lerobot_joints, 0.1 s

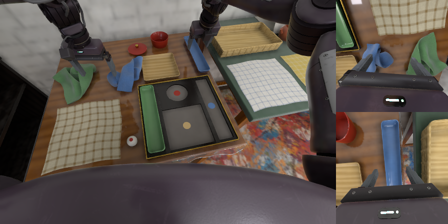R joints 109 10 -125 46 -61 27 -58, 724 -146 770, 30 6 -95, 21 -98 0, 80. L joints 133 41 -131 97 -77 29 138, 506 266 802, 0 0 -100, 0 100 0, 110. Torso joints 475. Base. Head 0 60. Camera 123 1 1169, 50 0 -87, 0 -100 0
{"right_j1.pos": 108.6, "right_j2.pos": 9.5, "right_j3.pos": -125.1, "right_j4.pos": 46.1, "right_j5.pos": -61.2, "right_j6.pos": 26.9, "right_j7.pos": -58.5, "right_grip.pos": 73, "left_j1.pos": 133.1, "left_j2.pos": 41.5, "left_j3.pos": -131.1, "left_j4.pos": 97.1, "left_j5.pos": -76.6, "left_j6.pos": 29.3, "left_j7.pos": 137.7, "left_grip.pos": 100, "t1.pos": 474.6, "forward.pos": 0.0, "left.pos": 0.0, "turn_left.pos": 0.0, "pan.pos": 0.0, "tilt.pos": 59.9}

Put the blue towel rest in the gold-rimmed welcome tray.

{"right_j1.pos": 107.8, "right_j2.pos": 9.1, "right_j3.pos": -125.3, "right_j4.pos": 45.2, "right_j5.pos": -60.7, "right_j6.pos": 26.9, "right_j7.pos": -58.5, "right_grip.pos": 73, "left_j1.pos": 133.1, "left_j2.pos": 41.5, "left_j3.pos": -131.1, "left_j4.pos": 97.1, "left_j5.pos": -76.6, "left_j6.pos": 29.3, "left_j7.pos": 137.7, "left_grip.pos": 100, "t1.pos": 474.6, "forward.pos": 0.0, "left.pos": 0.0, "turn_left.pos": 0.0, "pan.pos": 0.0, "tilt.pos": 59.9}
